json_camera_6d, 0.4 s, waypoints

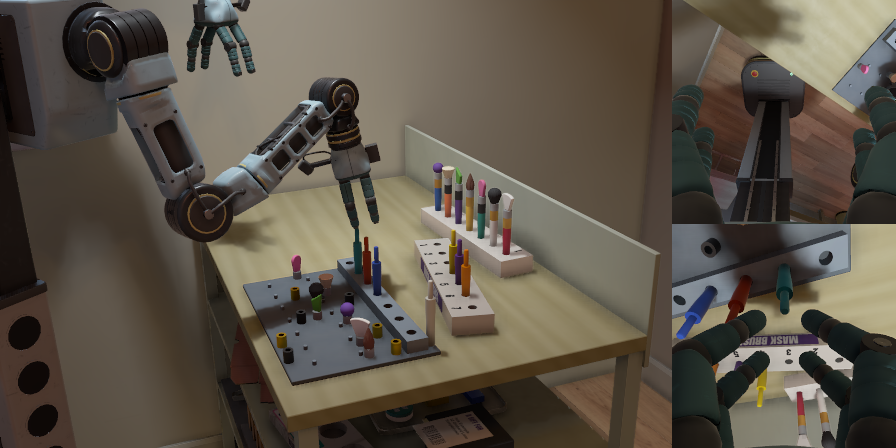R 50 -18 1381, 24 91 35, -4 -35 94, 24, tips 19 -20 131, 19 20 131, -19 20 131, -19 -20 131. L -229 -313 1510, 4 94 35, 78 18 -60, 112, tips 19 66 131, 19 -66 131, -19 -66 131, -19 66 131. Base. Camera 610, -5 -94 -35
{"right": {"position": [0.050, -0.018, 1.381], "rotation": [-0.969, 0.243, 0.045, -0.044, -0.348, 0.937], "gripper": 0.024, "thumb": [0.019, -0.020, 0.131], "index": [0.019, 0.020, 0.131], "middle": [-0.019, 0.020, 0.131], "ring": [-0.019, -0.020, 0.131]}, "left": {"position": [-0.229, -0.313, 1.510], "rotation": [0.624, -0.296, 0.723, 0.780, 0.185, -0.597], "gripper": 0.112, "thumb": [0.019, 0.066, 0.131], "index": [0.019, -0.066, 0.131], "middle": [-0.019, -0.066, 0.131], "ring": [-0.019, 0.066, 0.131]}, "base": [0.000, 0.000, 0.000]}

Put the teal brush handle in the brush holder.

{"right": {"position": [0.054, 0.006, 1.392], "rotation": [-0.971, 0.238, 0.038, -0.049, -0.348, 0.936], "gripper": 0.024, "thumb": [0.019, -0.021, 0.131], "index": [0.019, 0.020, 0.131], "middle": [-0.019, 0.020, 0.131], "ring": [-0.019, -0.020, 0.131]}, "left": {"position": [-0.229, -0.313, 1.510], "rotation": [0.624, -0.296, 0.723, 0.780, 0.185, -0.597], "gripper": 0.112, "thumb": [0.019, 0.066, 0.131], "index": [0.019, -0.066, 0.131], "middle": [-0.019, -0.066, 0.131], "ring": [-0.019, 0.066, 0.131]}, "base": [0.000, 0.000, 0.000]}
